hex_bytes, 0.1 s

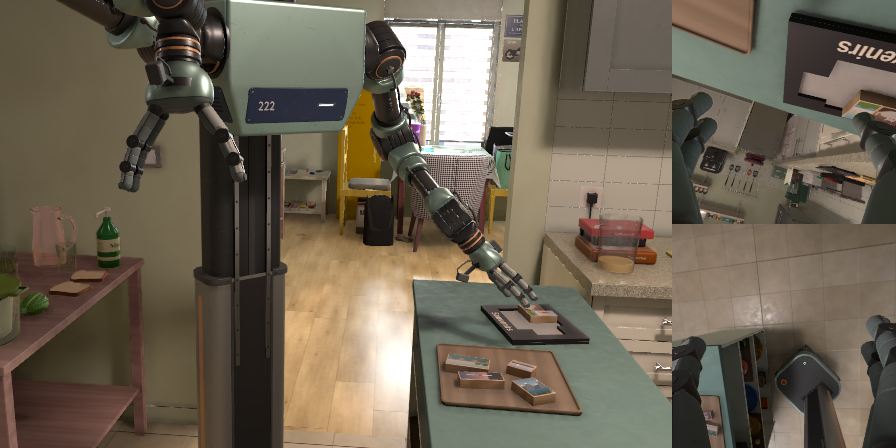R -196 146 877, 9 94 -32, -99 13 11, 126, tips 0 -75 146, 12 74 147, -12 74 147. L 428 504 1479, 67 73 -9, -11 22 97, 114, tips 0 66 146, 12 -65 147, -12 -65 147. Base. Camera 619, 1 23 97, 100 -3 0

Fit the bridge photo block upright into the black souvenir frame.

8018048018008008000008008008008008008008008008008357AD7D68357E98E2182800800800800800800800800800800800800
